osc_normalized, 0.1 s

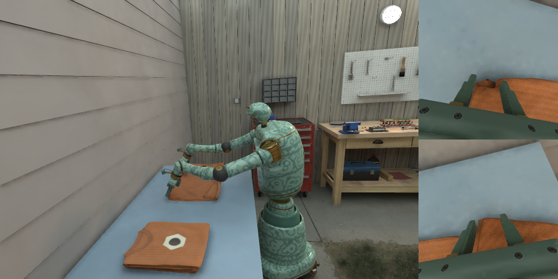R 790 -195 41, 58 0 -81, 1 -100 1, 45. L 751 218 40, 47 1 -88, 0 -100 -1, 45. Base. Camera 269 1466 723, 14 -96 -25, -99 -13 -7

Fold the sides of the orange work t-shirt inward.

[0.006, -0.004, -0.024, 0.000, 0.000, 0.000, 0.18, 0.002, 0.001, -0.027, 0.000, 0.000, 0.000, 0.19, 0.000, 0.000, 0.000]
